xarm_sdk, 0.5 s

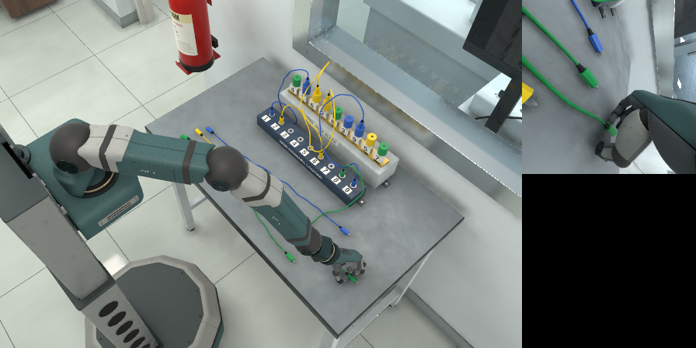R 475 -550 799, -16 -47 -87, 95 -32 0, 7, tips 17 30 106, 18 61 107, 6 43 71. Base. Camera -70 -766 2125, 38 42 -82, 73 -68 -1
arm.set_servo_cartesian([475.0, -550.2, 798.7, -179.8, 29.9, 71.7])
arm.set_gripper_position(60)
arm.move_thumb(17.5, 30.3, 105.7)
arm.move_index(18.4, 60.8, 106.5)
arm.move_middle(5.9, 43.5, 71.2)
base.move(0.0, 0.0, 0.0)

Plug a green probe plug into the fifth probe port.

arm.set_servo_cartesian([474.5, -551.0, 797.5, -179.9, 29.9, 71.7])
arm.set_gripper_position(0)
arm.move_thumb(19.2, 49.2, 98.3)
arm.move_index(20.9, 44.0, 99.1)
arm.move_middle(6.0, 43.5, 67.0)
